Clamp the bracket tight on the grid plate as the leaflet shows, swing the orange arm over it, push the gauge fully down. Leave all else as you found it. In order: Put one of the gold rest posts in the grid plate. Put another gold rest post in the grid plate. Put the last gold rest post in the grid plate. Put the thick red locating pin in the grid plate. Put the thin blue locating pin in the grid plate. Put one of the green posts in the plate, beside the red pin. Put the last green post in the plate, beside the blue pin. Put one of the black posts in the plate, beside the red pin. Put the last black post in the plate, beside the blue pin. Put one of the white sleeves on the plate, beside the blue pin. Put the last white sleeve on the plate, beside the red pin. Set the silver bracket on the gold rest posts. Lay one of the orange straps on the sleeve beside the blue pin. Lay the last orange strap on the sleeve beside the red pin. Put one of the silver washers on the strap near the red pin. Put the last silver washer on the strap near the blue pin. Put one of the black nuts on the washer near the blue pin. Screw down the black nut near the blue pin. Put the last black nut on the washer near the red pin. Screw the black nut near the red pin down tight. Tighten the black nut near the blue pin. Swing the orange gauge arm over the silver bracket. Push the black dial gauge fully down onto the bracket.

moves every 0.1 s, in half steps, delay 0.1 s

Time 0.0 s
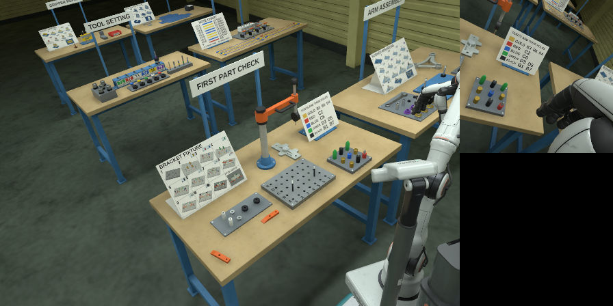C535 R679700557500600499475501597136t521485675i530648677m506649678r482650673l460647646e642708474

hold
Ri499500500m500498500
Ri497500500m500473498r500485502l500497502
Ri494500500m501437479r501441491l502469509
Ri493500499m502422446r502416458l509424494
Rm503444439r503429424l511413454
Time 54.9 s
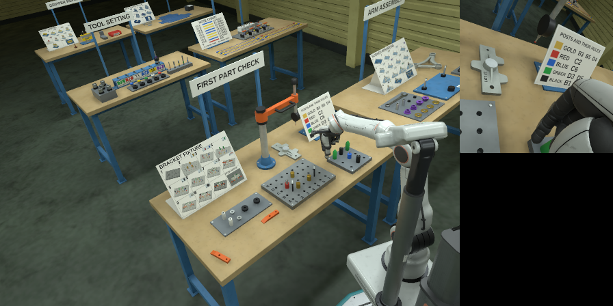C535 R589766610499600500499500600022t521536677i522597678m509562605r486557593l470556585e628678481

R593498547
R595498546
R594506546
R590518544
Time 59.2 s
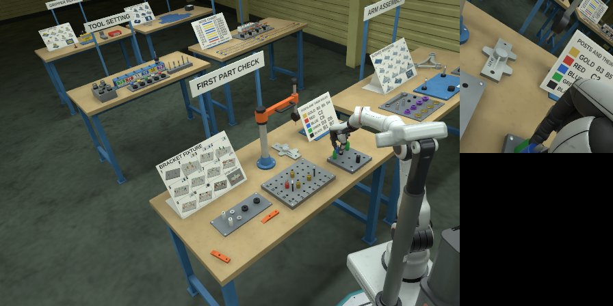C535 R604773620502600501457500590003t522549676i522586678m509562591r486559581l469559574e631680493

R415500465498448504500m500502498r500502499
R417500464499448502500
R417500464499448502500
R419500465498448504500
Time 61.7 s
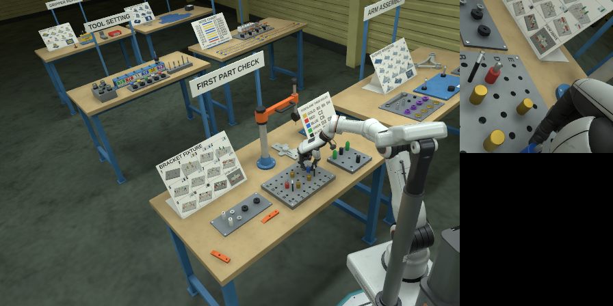C535 R564787605500600500403500525005t522549676i522586678m509564589r486561580l469559572e622687507

R501508498
R501506498
R501506498
R501506498
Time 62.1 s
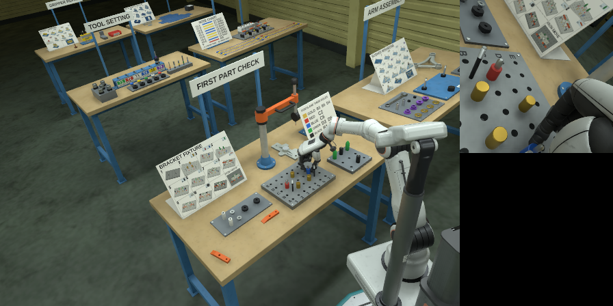C535 R564789605500600500403500525005t522549676i522586678m509564589r486561580l469559572e622688508

R501498498
hold
hold
hold
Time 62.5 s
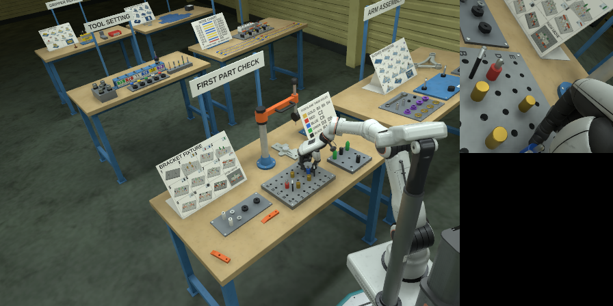C535 R564789605500600500403500525005t522549677i522586678m509564589r486561580l469559572e622688508

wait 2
Rt502516495i502485495r500501499
Rt501507498i501494498
Rt500499500i500501500r500499500
Rt500499500i500501500r500499500
Rt500499500i500502500
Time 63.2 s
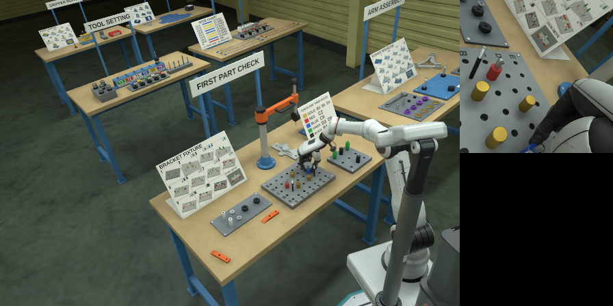C535 R564789605500600500403500525007t522547677i522587678m509564589r486560580l469559572e622688508

Rt500498500i500502500
Rt500495500i499504500m500500501r500500501l500500501
Rt500488500i499509500m500500503r500499502l500499504
Rt500491500i499507500m500498510r500498509l500498504
Rm500496509r500498506l501497508
Rm499499509l501499504
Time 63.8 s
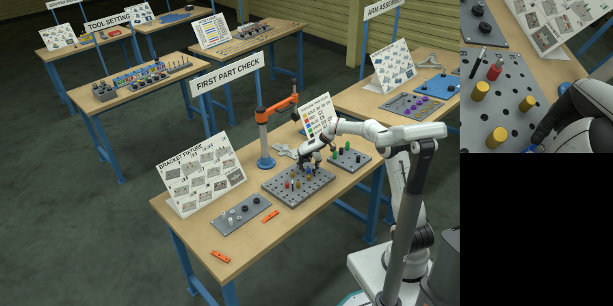C535 R564789605500600500403500525021t521537677i521596678m509564593r486559583l469558575e622688508

Rm499502505r500500503
Rm499502505l501500502
Rm500500503r500500503l500500502
R501496498m500500503r499500503l500500502
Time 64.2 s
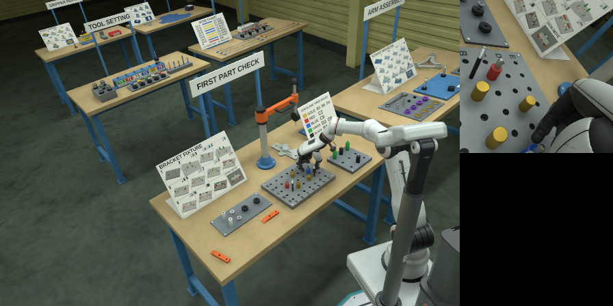C535 R564789605500600500403500525023t521536677i521597678m509563602r486558589l470556580e622688508

R506482501500502500500m500500502r499500503l500500502
R513464506500504500500m500500502r500500503l501500502
R537462520500512500500r500499502l501500502
R564474538500522500500l501499502
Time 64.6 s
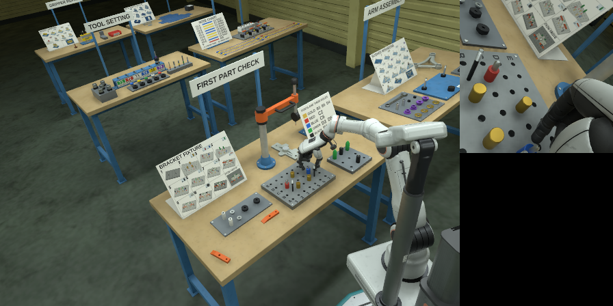C535 R566784606500600500404500528022t521536677i521597678m509562605r486558593l469556583e624687506

R581486548499530502500
R584490552500532500500
R585492550500530500500
R583492549501530498500
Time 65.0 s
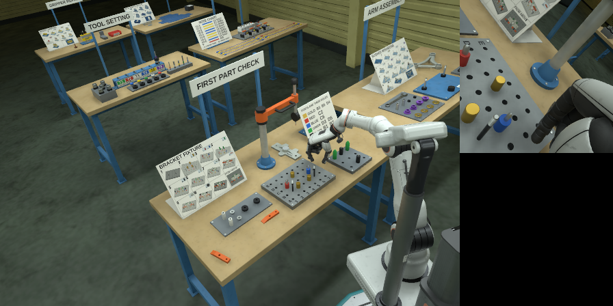C535 R581781615500600500411500545022t521536677i521597678m509562605r486557594l470555585e627687507

R582494551501530498500
R582496551501530498500
R569508540503524499500
R549518528503518499500
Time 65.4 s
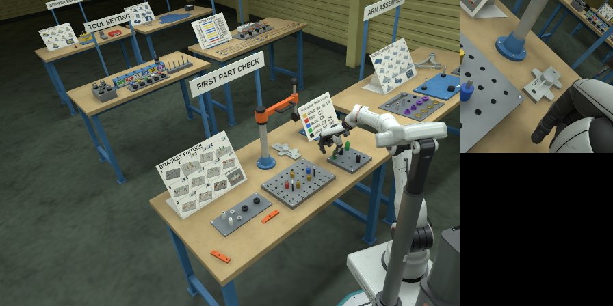C535 R600781628499600499425500566022t521536677i521597678m509562605r486557594l470555585e632689511

R524524514
R509522504
R501516498501500498500
hold
